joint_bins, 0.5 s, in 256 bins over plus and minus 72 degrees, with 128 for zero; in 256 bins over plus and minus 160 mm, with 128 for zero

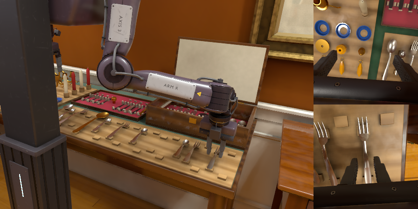R joints -16 -3 62 93 -61 -69 -1, 214 -480 45, 11 0 -99, -1 -100 0, 30. L joints -27 -4 18 131 37 -97 -52, 295 362 205, 14 5 -99, 3 -100 -5, 110. Torso joints 918. Base. Camera -560 -612 495, 85 40 -36, 44 -90 5

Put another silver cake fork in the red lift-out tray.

125 130 123 123 136 133 124 20 128 128 128 128 128 128 128 255 128 128 128 128
